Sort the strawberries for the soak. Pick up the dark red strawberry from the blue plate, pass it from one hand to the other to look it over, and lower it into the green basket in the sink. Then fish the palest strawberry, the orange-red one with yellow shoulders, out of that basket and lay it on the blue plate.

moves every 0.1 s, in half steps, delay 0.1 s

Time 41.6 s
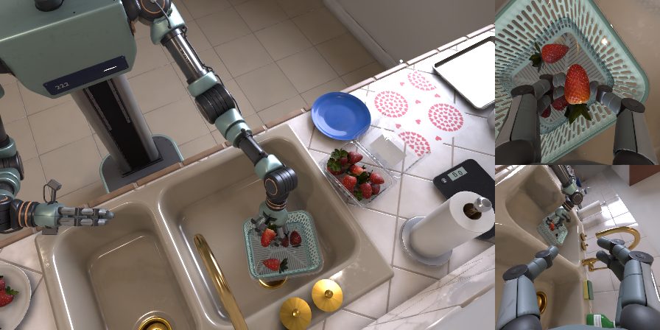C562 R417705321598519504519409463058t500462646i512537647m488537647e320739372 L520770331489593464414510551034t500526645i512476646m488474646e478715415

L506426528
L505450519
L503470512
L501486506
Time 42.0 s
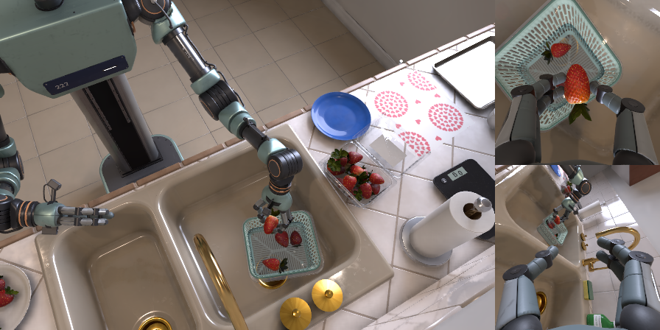C562 R417705321598519504519409463058t500462646i512537647m488537647e320738372 L521757336489593464414510551034t500526645i512476646m488474646e481717420

hold
hold
hold
hold
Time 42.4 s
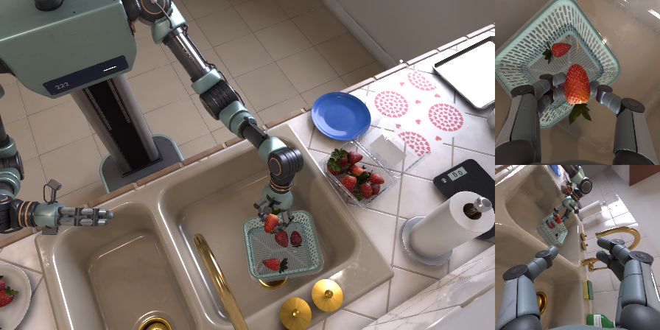C562 R417705321598519504519409463058t500462646i512537647m488537647e320739372 L521756336489593464415510551034t500526645i512476646m488474646e481717420

hold
hold
hold
hold
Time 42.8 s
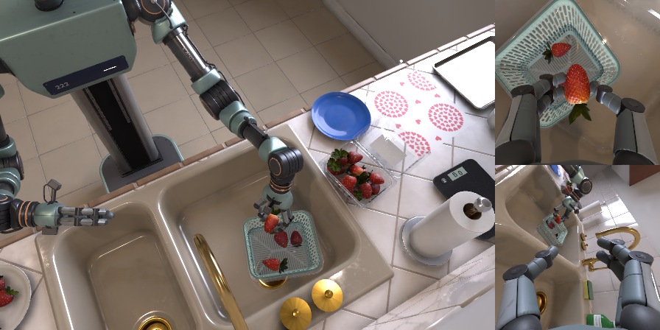C562 R417705321598519504519409463058t500462646i512537647m488537647e320739372 L522756336489593464415510551034t500526645i512476646m488474646e481717420

hold
hold
hold
L498496503
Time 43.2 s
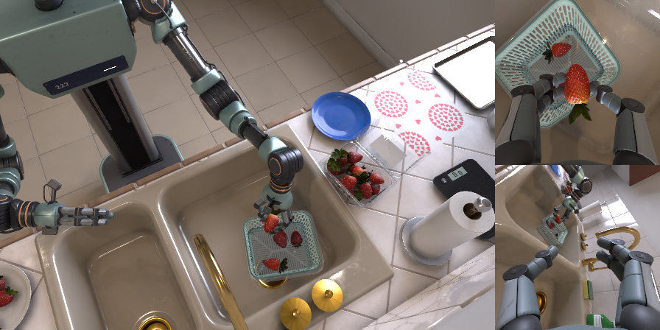C562 R417705321598519504519409463058t500462646i512537647m488537647e320739372 L521756336489593464415510551034t500526645i512476646m488474646e481717420

L501484506
L504466511500498500500
L512436520498494499500
L520414529498488499500
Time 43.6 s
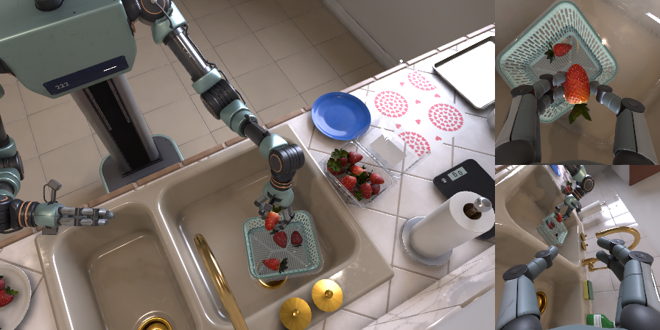C562 R417705321598519504519409463058t500462646i512537647m488537647e320739372 L522752337489593464414510550034t500526645i512476646m488474646e482717421

L532400533498480496500
L539400534497474495500
L545402533495470493500
L550406537496466492500
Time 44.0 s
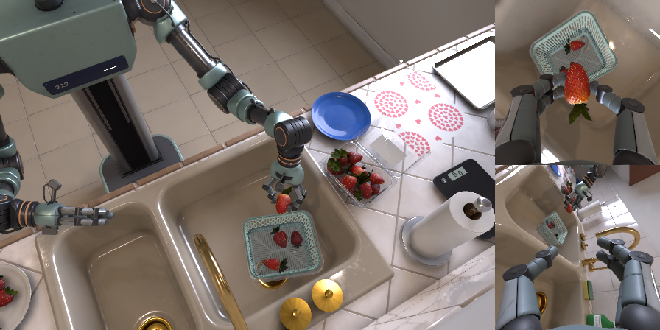C562 R417705321598519504519409463058t500462646i512537647m488537647e320739372 L530732344498592461408514536034t500526645i512476646m488474646e488714424

L556416545497466495500
L562424554497466498500
L566436565497470500500
L569446573499472504500
